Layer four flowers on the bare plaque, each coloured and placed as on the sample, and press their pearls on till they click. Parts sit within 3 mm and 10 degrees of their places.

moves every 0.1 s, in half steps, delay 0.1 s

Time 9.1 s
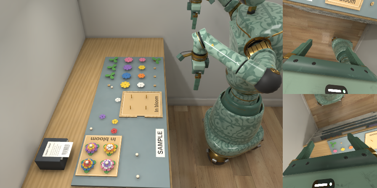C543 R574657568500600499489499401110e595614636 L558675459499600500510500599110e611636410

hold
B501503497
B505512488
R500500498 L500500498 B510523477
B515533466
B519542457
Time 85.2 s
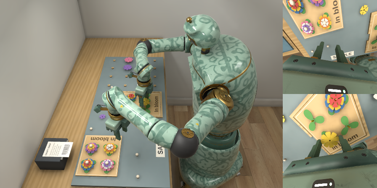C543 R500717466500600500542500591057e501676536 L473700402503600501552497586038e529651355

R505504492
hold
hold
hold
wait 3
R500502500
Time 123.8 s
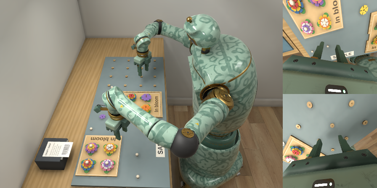C543 R499715530501600499561500579054e527674595 L473700402503600502552497586038e529651355

R498500604500494500500
R500500602500494500500
R500500602502494502500
R498502600502496502500
R499508594502496500500
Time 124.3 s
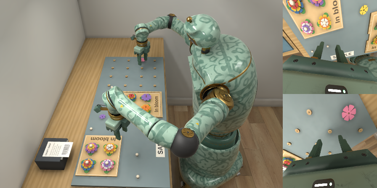C543 R498715558500600499557500582054e548672608 L474700402503600502552497586038e529651355

R500516580502496500500
R499522562502496502500
R499520542502496502500
R500514526
R501508514500498500500
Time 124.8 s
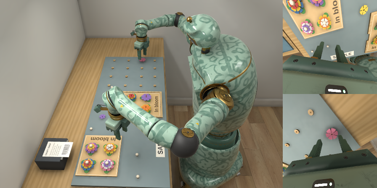C543 R497719577500600500554500584054e559672613 L474700402503600501552497586038e529651355

hold
hold
hold
hold
hold
R502512500
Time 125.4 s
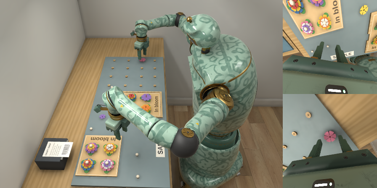C543 R497720578500600500553500584054e560672613 L473700402503600501552497586038e529651355

R502526500
R502526500
R502520500
R502514500
R502508500
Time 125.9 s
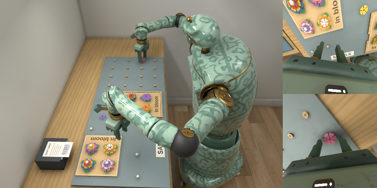C543 R497725578500600500553500585054e561673613 L473700402503600501552497586038e529651355

hold
hold
R500500500500502500485
hold
R500498500500500500500
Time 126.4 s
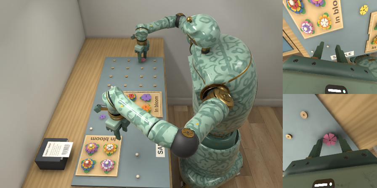C543 R498727578500600500554500584052e561673613 L474700402503600501552497586038e529651355

hold
R502496500
R502484500
R502468494
R501452466500502500500
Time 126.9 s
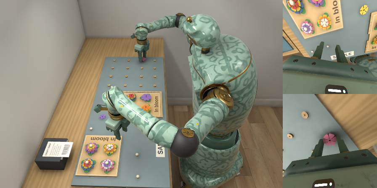C543 R498724578500600500554500584043e561673613 L473700402503600501552497586038e529651355

R501444436500504500500
R503458411500506500500
R504480399500506500500
R506492395500506498500
R506496393498506498500
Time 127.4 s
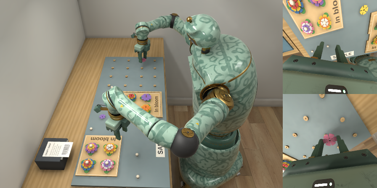C543 R498715558499600501558500582043e550672609 L474700402503600501552497586038e529651355

R506498393498506500500e422504458
R506500393498506500500
R504500391498506500500
R506500393498506500500
R506498393498506500500
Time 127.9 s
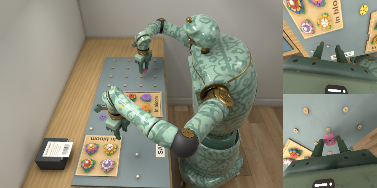C543 R500715529500600500562500578043e528674596 L473700402503600501552498586038e529651355

R506498393498506500500
R506500393498506500500
R504500395498506500500
R504502399498506502500
R505506407500506502500
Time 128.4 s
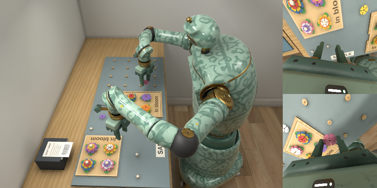C543 R501714501501600500567500574043e510676573 L473700402503600501552498586038e529651355

R504514425500506500500
R504516444498506500500
R501514464
R500510480
R501506490
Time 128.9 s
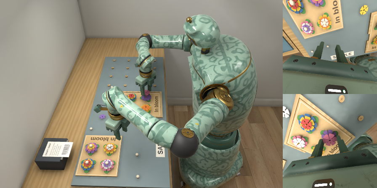C543 R502718485500600500570500571043e503678556 L473700402503600501552497586038e529651355

hold
hold
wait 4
R502502500500502498500
R502506500498502498500
R502508500
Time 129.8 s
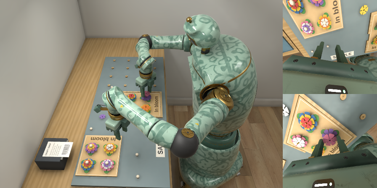C543 R502719484501600499570500571043e503679555 L474700402503600501552497586038e529651355

R502508500
R502510500
R502512500
R500514502
R500514502
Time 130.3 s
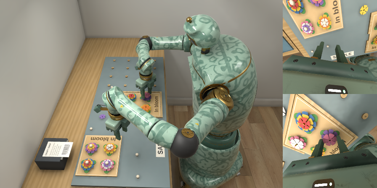C543 R502722484501600498571500571043e504682555 L473700402503600501552497586038e529651355

R502512500
R502508500
hold
hold
R500502500500500500510
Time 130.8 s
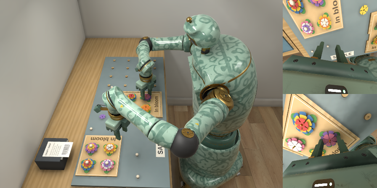C543 R502724484501600498571501571043e504683556 L474700402503600501552497586038e529651355

R500502500500500500508
hold
hold
R502498500
R502492500
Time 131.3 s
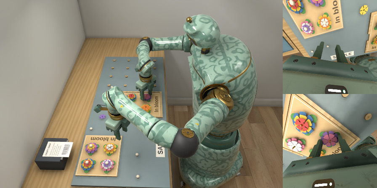C543 R502724484501600498571500571051e504683556 L474700402503600501552497586038e529651355

R502482500
R500470500
R494464500500498500500
R466464501500492500500
R436470499502486500490
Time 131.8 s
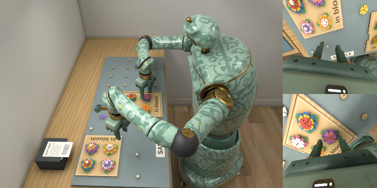C543 R502719484501600498570501571051e503680555 L474700402503600501552497586038e529651355

R418480498502482500500
R414490499500478502500
R414496501500476502500
R414500501500476502500
R420510500500476502500
